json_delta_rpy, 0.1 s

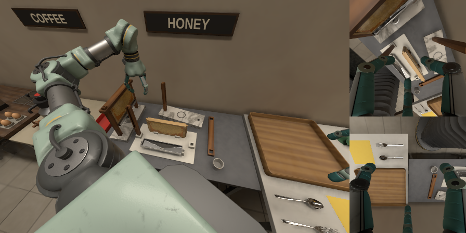R 450 -204 398, 0 0 -100, 0 100 0, 142, tips 0 -82 147, 71 41 147, -71 41 147. L 357 534 328, 1 1 -100, 90 44 2, 64, tips 0 40 146, 35 -20 147, -35 -20 146. Base. Head 41 47. Camera 85 55 678, 51 45 -73, 66 -75 0

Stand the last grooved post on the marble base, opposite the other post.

{"left": {"position": {"x": -23.0, "y": -2.6, "z": -0.9}, "rotation": {"roll": 0.1, "pitch": -0.1, "yaw": 0.7}}}
